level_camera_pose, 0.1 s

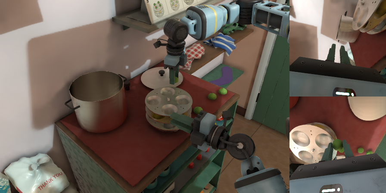R 97 550 838, 0 100 0, 44 0 90, 31. L 72 518 559, -81 1 59, 1 100 -1, 16. Base. Camera 699, -3 60 80, 100 4 0
R524637460500600500544500590031 L518630390419501559501600499016 B500500500

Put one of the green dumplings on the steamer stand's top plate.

R519636452500600500544500590030 L518629390
